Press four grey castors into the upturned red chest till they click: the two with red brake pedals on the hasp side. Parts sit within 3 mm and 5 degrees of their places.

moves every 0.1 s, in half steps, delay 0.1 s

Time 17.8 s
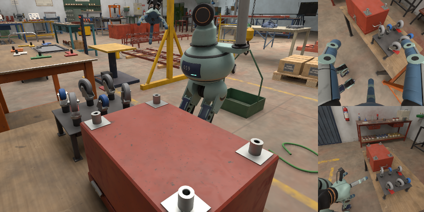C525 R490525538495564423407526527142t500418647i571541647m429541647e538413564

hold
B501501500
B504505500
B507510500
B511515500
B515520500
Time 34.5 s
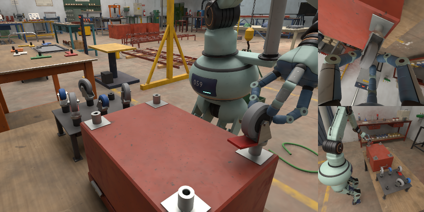C525 R554548342439571464547496412043t500463646i520516644m479517644e574441422

R501498502i506501501m495500501
R511476508t500502500
R517454516500502500500m498500500
R502450538501512497500i501500500
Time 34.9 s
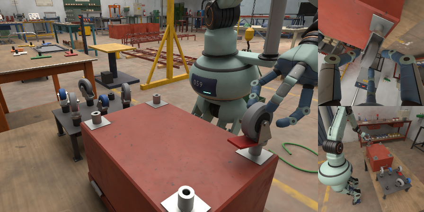C525 R555546343439571464547496412056t500462647i531518646m469518646e574440424

R479456559501524497500
R455474572501534497500
R435496578501538497500
R426506578501538497500
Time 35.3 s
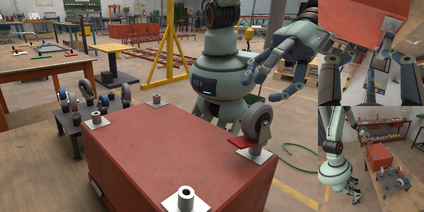C525 R551537355435572474533495406057t500463646i531518646m468518646e572432431

R424510577501538497500
R424514577501540497500
R423514576501540497500
R423516576501538497500
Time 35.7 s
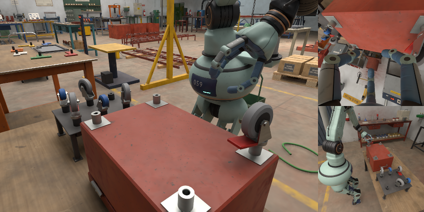C525 R534539372433573493505495400057t500463646i531518646m468518646e565429435

R424518575501538497500
R424520575503538496500
R423520573503538496500
R423520573501538497500
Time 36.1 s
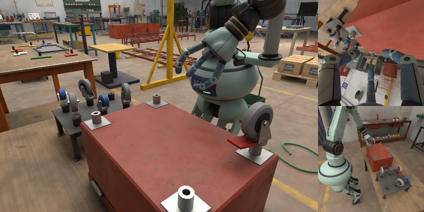C525 R517543390435575513476495403057t500463646i531518646m468518646e556428437

R422522574499538498500
R423522573501538497500
R424524575501538497500
R423526573501536497500
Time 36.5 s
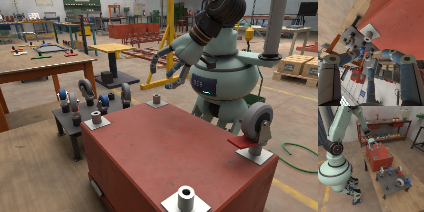C525 R501547406444577530449496414057t500463646i531518646m468518646e546430438

R423528573501538497500
R425528572501538497500
R426528574501536497500
R426530574499536498500
